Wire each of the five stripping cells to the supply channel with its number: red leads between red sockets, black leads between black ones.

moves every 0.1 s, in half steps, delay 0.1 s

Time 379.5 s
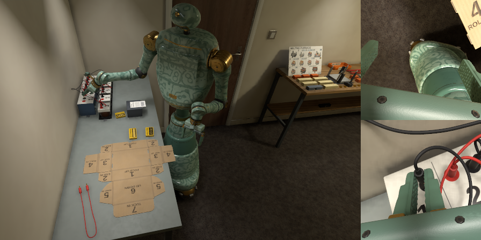C539 R337720583423564499498498600011e438692624 L532730482490598484416500554110e581699545

hold
R500506503
R499514506
R499514506
R500512503
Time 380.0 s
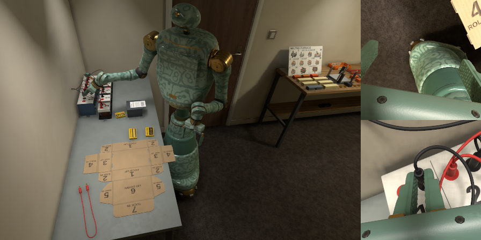C539 R337722584423564499498498600011e439692624 L532730482490598484416500554110e581699545

R501510502
R503510500
R500506500
hold
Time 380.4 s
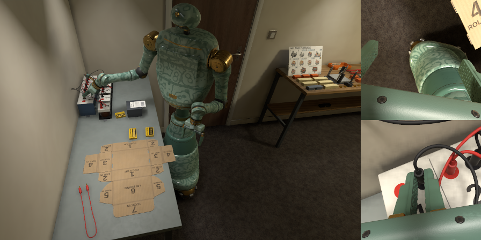C539 R337724584423564499498499600011e439693625 L532730482490598484416500554110e581699545

hold
R500516500
R500530500
R500532500
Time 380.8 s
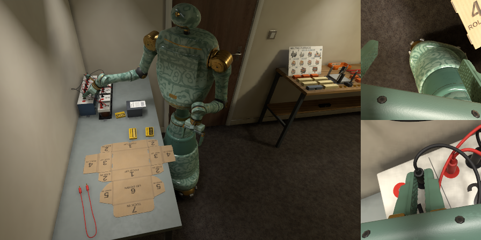C539 R337725584423564499498498600011e439693624 L532730482490598484416500554110e581699545

R498534501
R498528501
hold
R500518500
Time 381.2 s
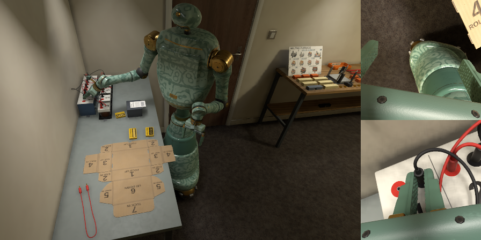C539 R337727584422562499498499600011e440693624 L532730482490598484416500554110e581699545

R501508502
R501504502
R501500502
R500498500
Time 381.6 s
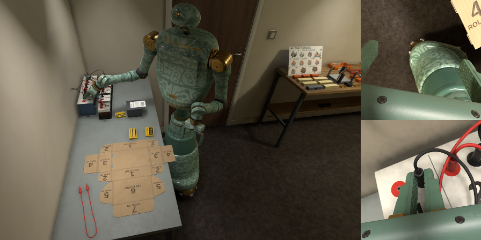C539 R337727584423563499498499600011e440693624 L532730482490598484416500554110e581699545

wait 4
R503498500
hold
hold
hold
